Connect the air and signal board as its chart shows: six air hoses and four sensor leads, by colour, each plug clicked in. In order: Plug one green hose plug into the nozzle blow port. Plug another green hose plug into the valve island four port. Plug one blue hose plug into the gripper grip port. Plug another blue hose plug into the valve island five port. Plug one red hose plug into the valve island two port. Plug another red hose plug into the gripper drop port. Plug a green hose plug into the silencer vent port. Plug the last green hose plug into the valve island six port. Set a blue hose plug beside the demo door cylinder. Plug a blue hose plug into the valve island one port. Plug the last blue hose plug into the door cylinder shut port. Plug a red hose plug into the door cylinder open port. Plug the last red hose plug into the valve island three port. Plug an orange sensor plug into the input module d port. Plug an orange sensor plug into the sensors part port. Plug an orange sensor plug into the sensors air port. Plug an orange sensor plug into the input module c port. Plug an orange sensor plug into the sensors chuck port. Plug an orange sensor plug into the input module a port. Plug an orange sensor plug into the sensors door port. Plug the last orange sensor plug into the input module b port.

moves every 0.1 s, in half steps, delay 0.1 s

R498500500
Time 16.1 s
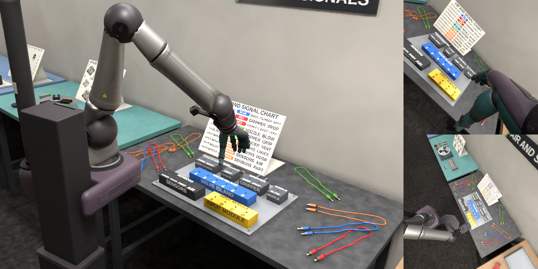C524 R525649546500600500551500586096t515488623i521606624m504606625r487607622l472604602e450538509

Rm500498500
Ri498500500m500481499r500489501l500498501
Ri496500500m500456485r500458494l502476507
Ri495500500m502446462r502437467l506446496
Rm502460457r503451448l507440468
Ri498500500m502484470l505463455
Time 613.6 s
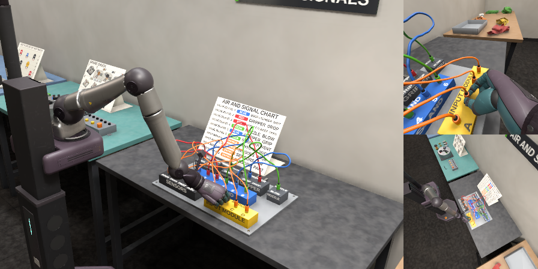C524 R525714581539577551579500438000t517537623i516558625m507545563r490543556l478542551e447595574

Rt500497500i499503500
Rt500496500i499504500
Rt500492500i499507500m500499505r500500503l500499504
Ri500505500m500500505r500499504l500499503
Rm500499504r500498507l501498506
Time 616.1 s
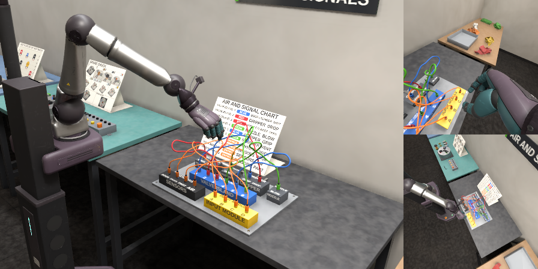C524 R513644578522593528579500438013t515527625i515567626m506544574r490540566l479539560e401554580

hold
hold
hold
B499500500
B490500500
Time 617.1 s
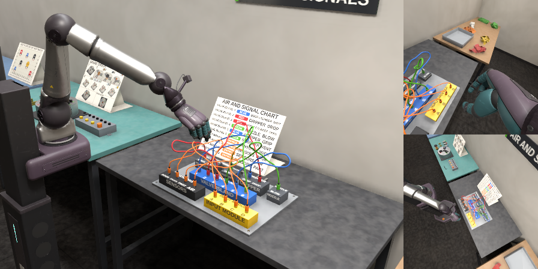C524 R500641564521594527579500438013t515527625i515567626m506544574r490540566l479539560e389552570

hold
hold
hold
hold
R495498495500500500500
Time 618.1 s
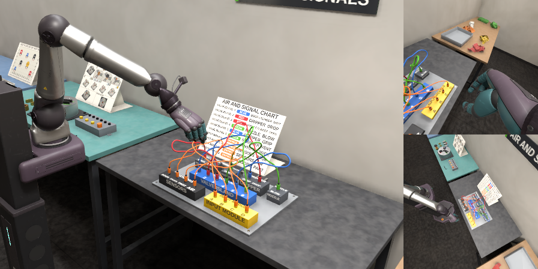C524 R498641562521594527579500438013t515527625i515567626m506544574r490540566l479539560e386553565

hold
hold
hold
hold
hold
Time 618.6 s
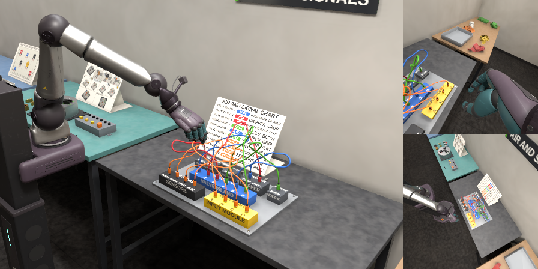C524 R498641562521594527579500438013t515527625i515567626m506544574r490540566l479539560e386553565

done
